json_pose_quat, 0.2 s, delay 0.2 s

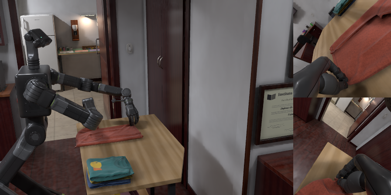R 289 201 34, 1 4 -100, 10 99 4, 0, tips 13 41 124, 22 51 126, 2 50 125, -13 47 121, -28 49 109. L 580 151 20, 9 -3 -100, -3 100 -3, 0, tips 15 -38 126, 22 -49 125, 8 -51 126, -13 -47 121, -28 -49 109. Base. Camera 206 -1824 834, 23 93 -30, 97 -25 -3
{"right": {"position": [0.289, 0.201, 0.034], "rotation": [0.003, 0.049, 0.999, 0.021], "gripper": 0.000, "thumb": [0.013, 0.041, 0.124], "index": [0.022, 0.051, 0.126], "middle": [0.002, 0.050, 0.125], "ring": [-0.013, 0.047, 0.121], "little": [-0.028, 0.049, 0.109]}, "left": {"position": [0.580, 0.151, 0.020], "rotation": [0.046, -0.015, 0.999, -0.015], "gripper": 0.000, "thumb": [0.015, -0.038, 0.126], "index": [0.022, -0.049, 0.125], "middle": [0.008, -0.051, 0.126], "ring": [-0.013, -0.047, 0.121], "little": [-0.028, -0.049, 0.109]}, "base": [0.000, 0.000, 0.000]}

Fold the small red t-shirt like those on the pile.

{"right": {"position": [0.287, 0.175, 0.071], "rotation": [0.001, 0.034, 0.997, 0.065], "thumb": [0.021, 0.081, 0.101], "index": [0.019, 0.026, 0.113], "middle": [0.005, 0.038, 0.119], "ring": [-0.013, 0.047, 0.122], "little": [-0.027, 0.050, 0.109]}, "left": {"position": [0.580, 0.137, 0.037], "rotation": [0.053, -0.010, 0.998, 0.027], "thumb": [0.021, -0.083, 0.100], "index": [0.018, -0.025, 0.113], "middle": [0.005, -0.039, 0.119], "little": [-0.027, -0.049, 0.109]}}
